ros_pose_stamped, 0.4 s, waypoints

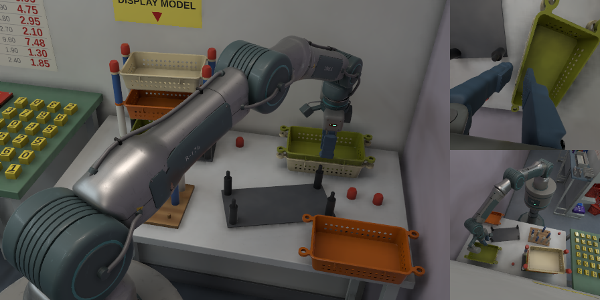R 801 -153 102, 12 3 -99, 95 28 12, 24. Base. Camera -262 -369 849, 73 36 -59, 45 -89 1
pose: {position: {x: 0.8012, y: -0.1532, z: 0.1017}, orientation: {x: 0.599, y: 0.799, z: 0.049, w: 0.036}}
gripper: {position: 0.0240}
base: {forward: 0.0000, left: 0.0000, turn_left: 0.000}

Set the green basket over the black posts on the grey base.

pose: {position: {x: 0.8037, y: -0.1523, z: 0.0663}, orientation: {x: 0.599, y: 0.799, z: 0.049, w: 0.035}}
gripper: {position: 0.0000}
